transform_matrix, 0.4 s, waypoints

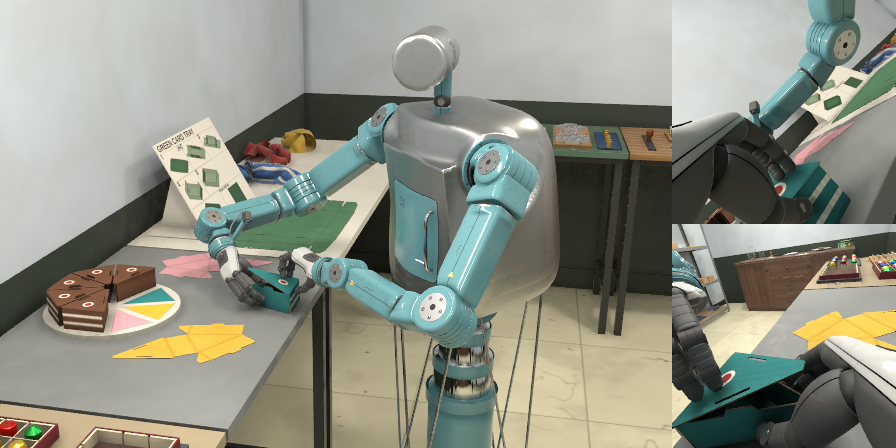R 447 -164 827, -63 40 -67, 57 82 -5, 31, tips 15 23 124, 21 70 125, 4 67 125. L 381 -132 860, 20 -61 -77, -24 73 -64, 30, tips 17 -23 124, 21 -67 125, 4 -69 125. Base. Camera 990 1576 1598, -37 -88 -31, -92 39 0
right matrix: -0.528 0.574 -0.626 0.447 0.414 0.818 0.400 -0.164 0.741 -0.048 -0.669 0.827; gripper: 0.031; thumb: 0.015 0.023 0.124; index: 0.021 0.070 0.125; middle: 0.004 0.067 0.125
left matrix: -0.951 -0.238 0.197 0.381 -0.309 0.728 -0.612 -0.132 0.003 -0.643 -0.766 0.860; gripper: 0.030; thumb: 0.017 -0.023 0.124; index: 0.021 -0.067 0.125; middle: 0.004 -0.069 0.125
base: 0.000 0.000 0.000

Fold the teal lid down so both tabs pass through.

right matrix: -0.525 0.580 -0.622 0.445 0.417 0.813 0.406 -0.164 0.742 -0.046 -0.669 0.826; gripper: 0.026; thumb: 0.015 0.026 0.124; index: 0.021 0.068 0.125; middle: 0.004 0.066 0.125
left matrix: -0.950 -0.237 0.202 0.380 -0.311 0.727 -0.612 -0.132 -0.002 -0.644 -0.765 0.859; gripper: 0.029; thumb: 0.015 -0.024 0.124; index: 0.021 -0.066 0.125
